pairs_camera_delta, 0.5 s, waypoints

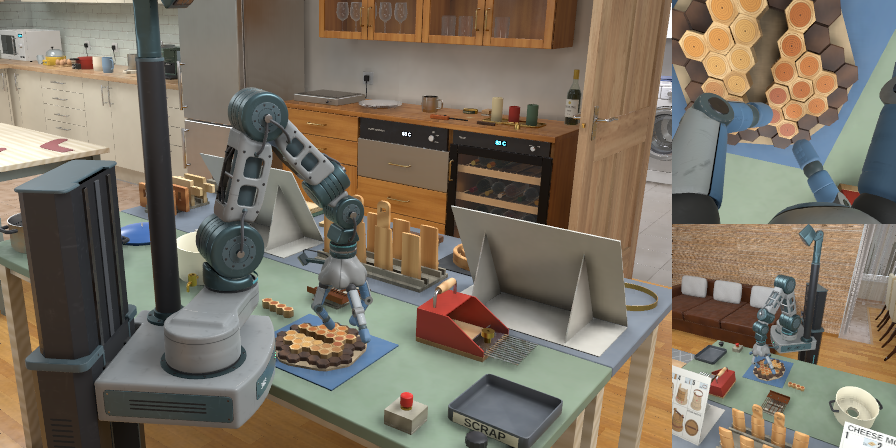R 15 218 1590, 0 95 30, 92 -11 37, 35, tips 0 -28 157, 123 0 139, 0 26 157, -123 0 139. Base. Camera 765, 0 -95 -31

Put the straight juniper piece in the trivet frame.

position x=-71 y=-44 z=+78 rotation rx=+0.1 ry=-10.0 rz=-3.2 grip=-7 thumb thumb_x=+0 thumb_y=+5 thumb_z=-1 index index_x=+1 index_y=+0 index_z=+0 middle middle_x=+0 middle_y=-5 middle_z=-1 ring ring_x=+0 ring_y=+0 ring_z=+0 | base forward=+0 left=+0 turn_left=+0.0
